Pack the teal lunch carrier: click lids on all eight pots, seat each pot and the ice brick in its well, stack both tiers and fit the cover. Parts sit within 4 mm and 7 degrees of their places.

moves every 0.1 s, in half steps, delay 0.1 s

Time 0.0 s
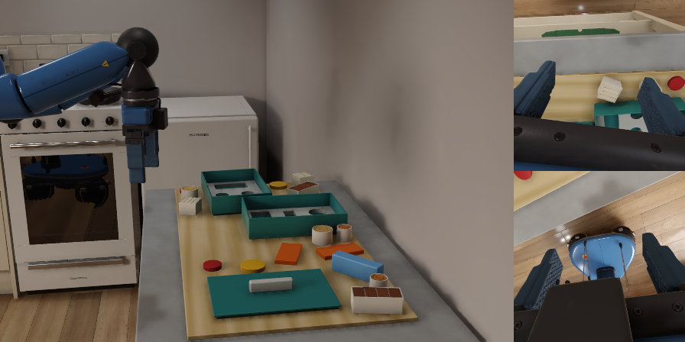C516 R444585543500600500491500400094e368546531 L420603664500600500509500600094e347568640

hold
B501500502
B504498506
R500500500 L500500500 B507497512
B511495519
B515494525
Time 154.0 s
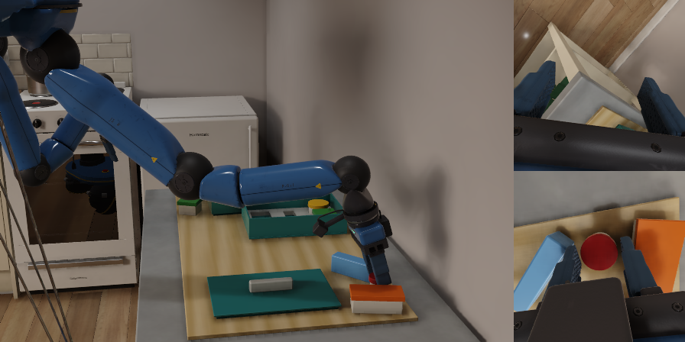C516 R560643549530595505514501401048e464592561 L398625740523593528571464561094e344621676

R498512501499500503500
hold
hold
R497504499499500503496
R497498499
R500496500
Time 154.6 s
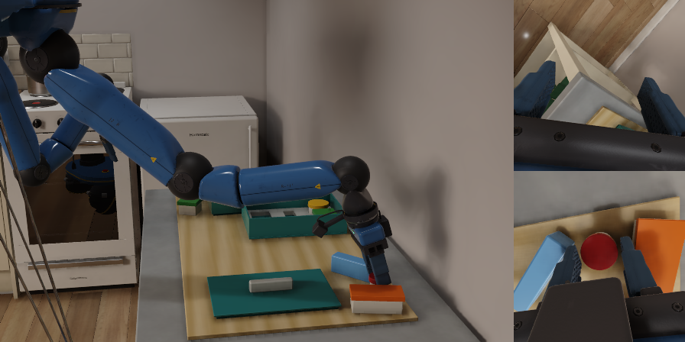C516 R559643549529595505514501401048e464592561 L398626740523593528571464561094e344621676

hold
R500502500
R500506500
R500508500
R500506500500500500460
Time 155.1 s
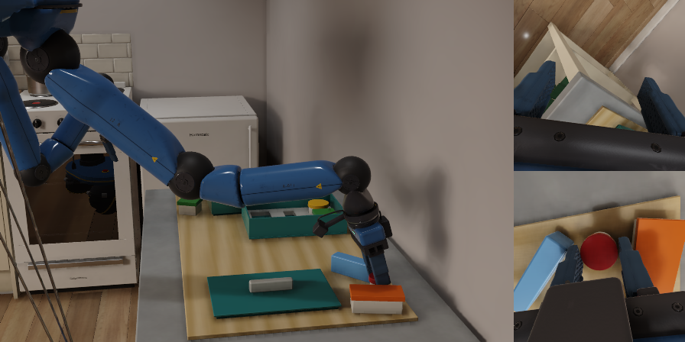C516 R559644549529596505514501401044e464591561 L398626740523593528571464561094e344621676

R498504501500500500460
R498504501500500500490
R498504501500500500490
R498504501500500500490
hold
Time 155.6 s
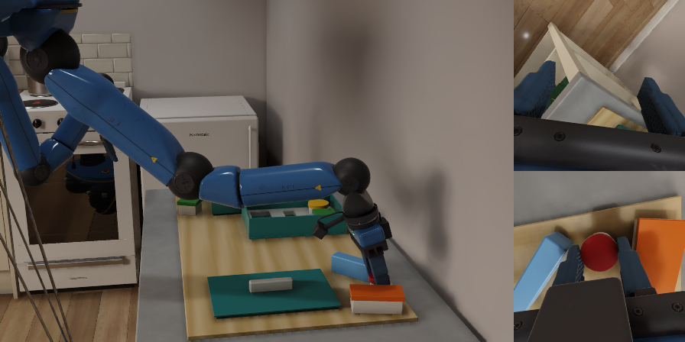C516 R559644549529596504514500401041e464592561 L398626740523593528571464561094e344621676

hold
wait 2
R500498500 L500494500
R500486500e503482501 L500482500e500482500
R500466500e501464502 L500466500e499464498
R500452500e500456500 L500454500e500456500
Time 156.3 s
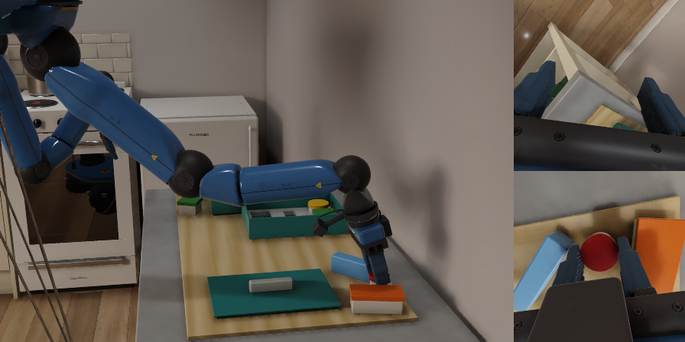C516 R560642549529596504514500401041e464590561 L398622740523593528571464561094e344619677

R498448501e500458500 L497452499e503458503
R498450501e500460500 L498452501e503460503
R500460500e500460500 L500460500e500460500
R500476500e500462500 L502476499e495464493
L500492500
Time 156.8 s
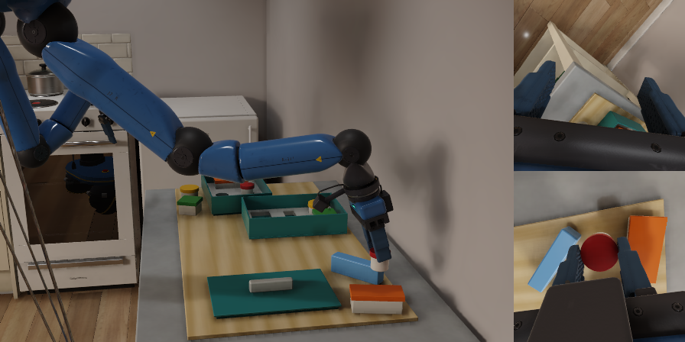C516 R559630550529596504514500401041e464579561 L398610740523593528571464561094e345607677

hold
hold
hold
hold
R493494509 L500498500
R484488524
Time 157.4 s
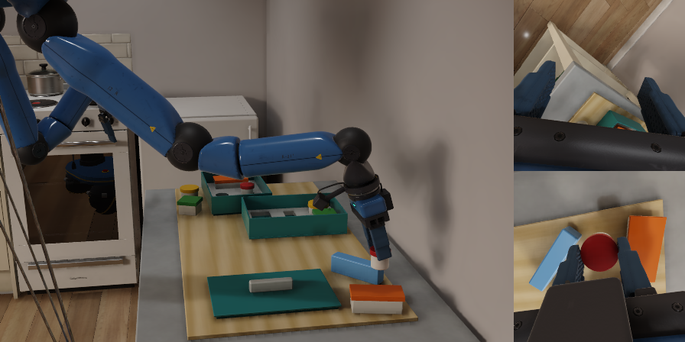C516 R559629550529596504514500401041e464576561 L398610740523593528571464561094e344605676

R470488548
R459488568
R451492584
R447494590
R444496594
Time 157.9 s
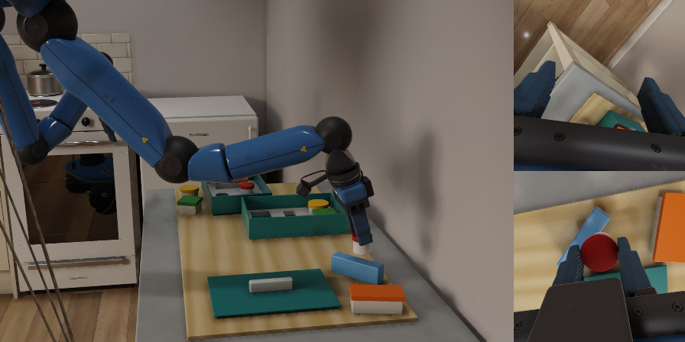C516 R551627564529596504514500401041e455586569 L398610740523593528571464561094e344605676

R444496594
R444498594
R444498594
R444498594
R445498595
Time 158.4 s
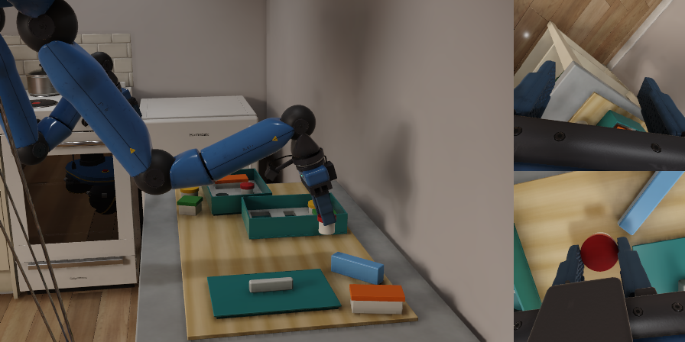C516 R535626591529596504514500401041e443595579 L398610740523593528571464561094e344605676

R444500594
R444500594
R444500594
R444500594
R444498594
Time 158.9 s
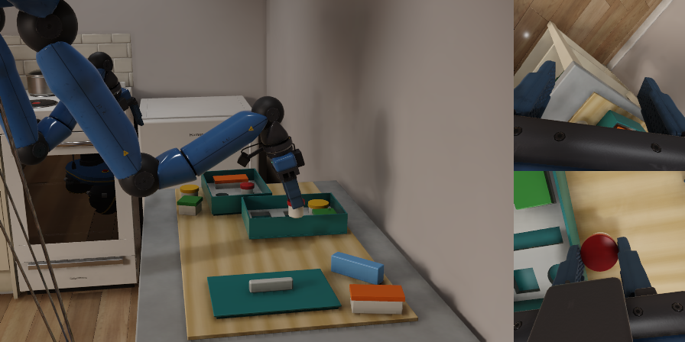C516 R520626617529596504514500401041e433599588 L398610740523593528571464561094e344605676

R444500594
R444500594
R444500594
R444500594
R446500591
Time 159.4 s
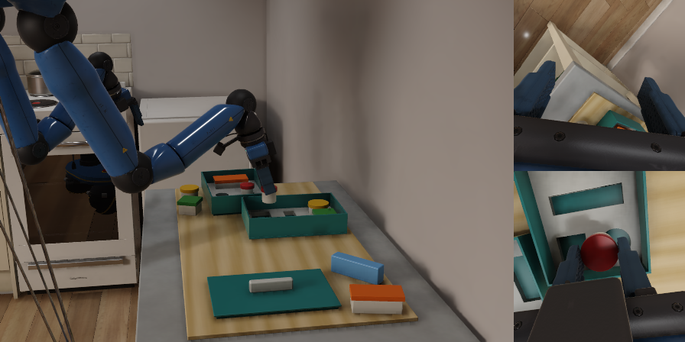C516 R504626644529596504514500401041e427599597 L398610740523593528571464561094e344605676

R446500593
R444502594
R444504594
R444502594
R444502592
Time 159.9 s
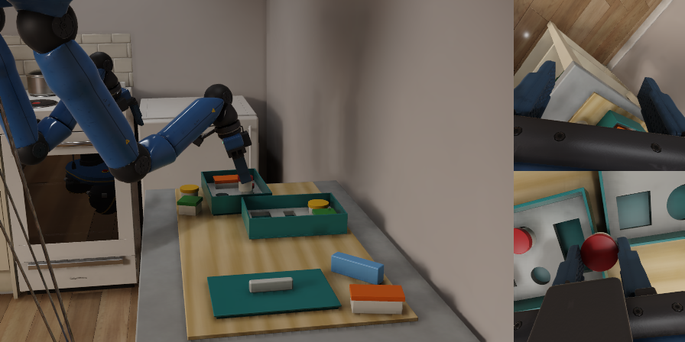C516 R489627670529596504514500401041e424596609 L398610740523593528571464561094e344605676

R446504591
R452508581
R459508568
R472510547
R483510527
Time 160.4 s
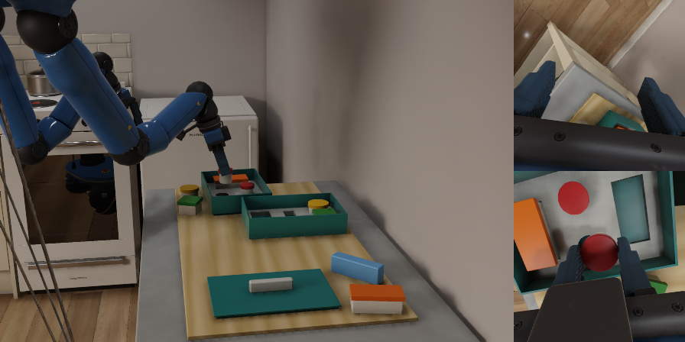C516 R475629694529596504514500401041e421590622 L398610740523593528571464561094e344605676

R492506512
hold
hold
hold
hold
R499512498
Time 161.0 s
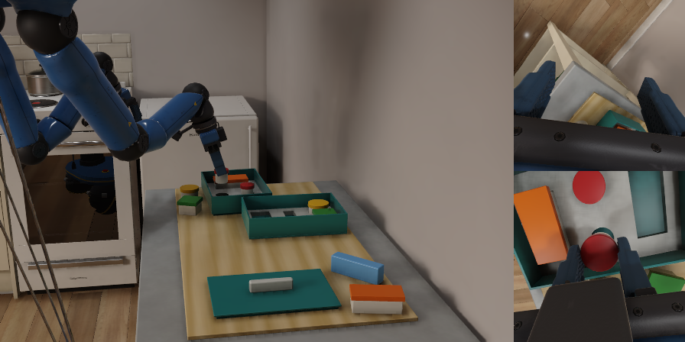C516 R473630697529596505514501401041e421588624 L398610740523593528571464561094e344605676

R501526497
R501538497
R499542498
R500536500500500500500
R500526500
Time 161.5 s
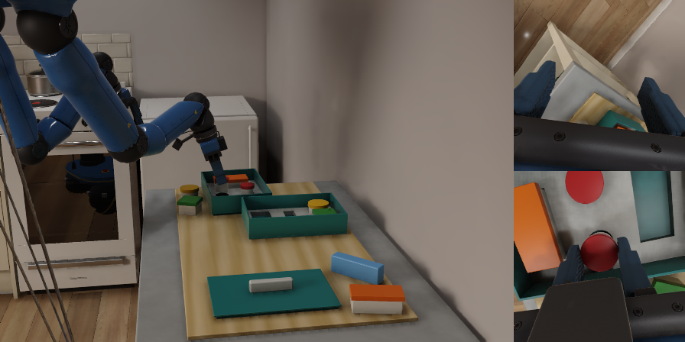C516 R473638697529596504514500401041e420589623 L398610740523593528571464561094e344605676

R500518500
R500514500500500500513
hold
R499500498
hold
